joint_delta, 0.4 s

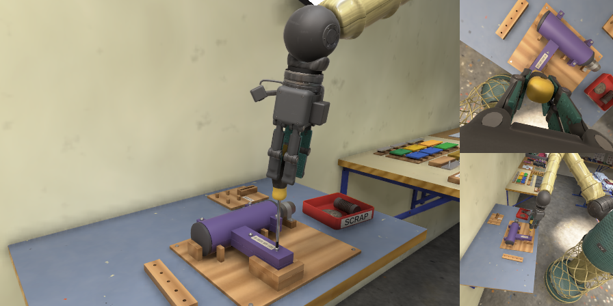R joints 164 62 9 141 -87 -62 67, 486 -359 227, 13 -5 -99, -16 -99 2, 31. Torso joints 710. Base. Camera 344 240 411, 38 -89 -25, -92 -39 1

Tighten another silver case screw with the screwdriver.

R442433539490514507974491 T499 B500500500
